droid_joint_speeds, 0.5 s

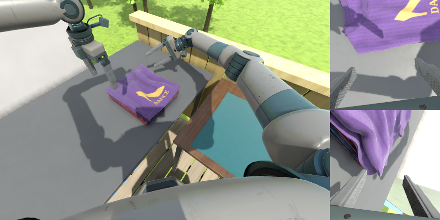R joints 73 24 -75 44 133 -62 10, 829 -86 938, 15 86 -49, 9 48 87, 79. L joints 105 33 -101 102 102 -85 18, 599 150 1033, 0 0 -100, -75 -66 0, 128. Torso joints 705. Base. Head -12 55. Camera 124 -15 1419, 56 -12 -82, -21 -98 0

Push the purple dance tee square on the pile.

[-0.02, -0.11, 0.00, -0.05, -0.06, 0.11, 0.06, 0.38, 0.00, 0.00, 0.00, 0.00, 0.00, 0.00, 0.00, 0.00, 0.000, 0.000, 0.000, 0.000, 0.00, 0.00]
